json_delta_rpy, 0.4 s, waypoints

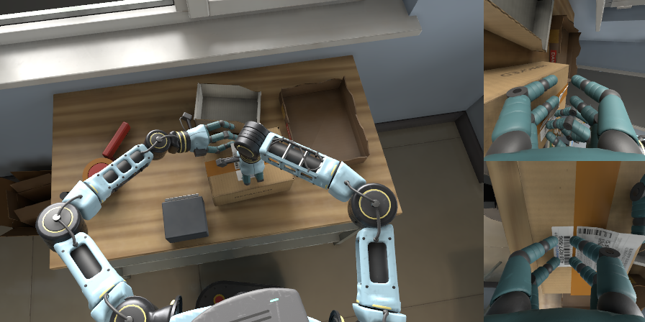R 491 40 120, 0 0 -100, 95 32 0, 16, tips 19 -17 131, 19 16 131, -19 15 131, -19 -15 131. L 585 104 147, 37 -86 -36, 17 -32 93, 19, tips 19 17 131, 19 -18 131, -19 -16 131, -19 17 131. Base. Camera 123 34 1156, 36 3 -93, 9 -100 0

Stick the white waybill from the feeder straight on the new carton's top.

{"right": {"position": {"x": 0.1, "y": -0.1, "z": -4.8}, "rotation": {"roll": 0.1, "pitch": 0.2, "yaw": 0.1}, "grip": 0.01, "thumb": {"thumb_x": 0.0, "thumb_y": 6.9, "thumb_z": -1.9}, "index": {"index_x": 0.0, "index_y": -11.3, "index_z": -4.1}, "middle": {"middle_x": 0.0, "middle_y": -11.0, "middle_z": -4.1}, "ring": {"ring_x": 0.0, "ring_y": 10.9, "ring_z": -4.0}}, "left": {"position": {"x": 4.0, "y": 0.4, "z": 0.0}, "rotation": {"roll": 0.0, "pitch": 0.0, "yaw": -0.1}, "thumb": {"thumb_x": 0.0, "thumb_y": 0.1, "thumb_z": 0.0}, "index": {"index_x": 0.0, "index_y": -0.3, "index_z": 0.1}, "middle": {"middle_x": 0.0, "middle_y": -0.7, "middle_z": 0.3}, "ring": {"ring_x": 0.0, "ring_y": -0.1, "ring_z": 0.1}}, "base": {"forward": 0.2, "left": -0.1, "turn_left": 0.0}}
